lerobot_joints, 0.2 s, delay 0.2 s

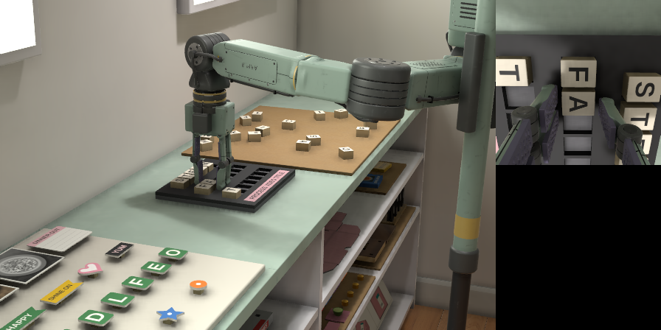R joints -111 95 86 97 85 93 68, 472 464 39, 0 0 -100, 82 58 0, 39. Torso joints 554. Base. Camera -855 1239 547, 80 -52 -30, -54 -84 0
{"j1.pos": -110.9, "j2.pos": 94.6, "j3.pos": 86.5, "j4.pos": 97.4, "j5.pos": 84.9, "j6.pos": 93.0, "j7.pos": 67.9, "grip.pos": 33, "t1.pos": 553.8, "forward.pos": 0.0, "left.pos": 0.0, "turn_left.pos": 0.0}

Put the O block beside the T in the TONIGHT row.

{"j1.pos": -110.5, "j2.pos": 96.7, "j3.pos": 84.1, "j4.pos": 99.2, "j5.pos": 82.4, "j6.pos": 94.8, "j7.pos": 66.7, "grip.pos": 33, "t1.pos": 553.7, "forward.pos": -0.2, "left.pos": 0.2, "turn_left.pos": 0.0}
